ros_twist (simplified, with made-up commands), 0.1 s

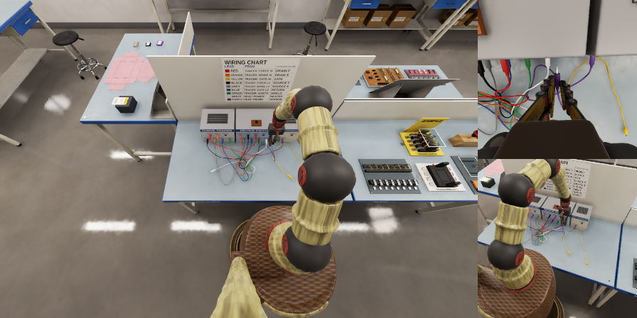R 661 -34 102, 0 0 -100, 1 -100 0, 11. Base. Head 0 63. Camera 46 192 1086, 44 0 -90, 0 -100 0

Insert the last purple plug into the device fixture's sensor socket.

twist: {linear: {x: 0.000, y: 0.000, z: 0.000}, angular: {x: 0.00, y: 0.00, z: 0.00}}
gripper: {position: 0.000}
cmd_vel: {linear: {x: 0.000, y: 0.000}, angular: {z: 0.00}}
head: {pan: 0.00, tilt: 0.00}
